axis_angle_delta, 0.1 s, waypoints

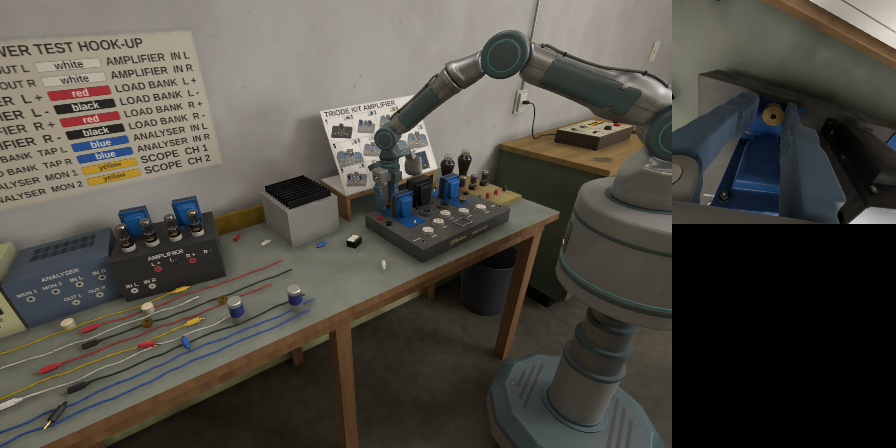R 688 150 54, -2 -7 -100, -26 -96 7, 32. Base. Camera 82 1067 589, 61 -63 -49, -74 -67 -7

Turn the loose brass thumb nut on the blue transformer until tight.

position: 0.2 0.1 0.0; rotation: 0.00 0.00 1.00 12.5; gripper: 1.2
base: 0.0 -0.1 0.0
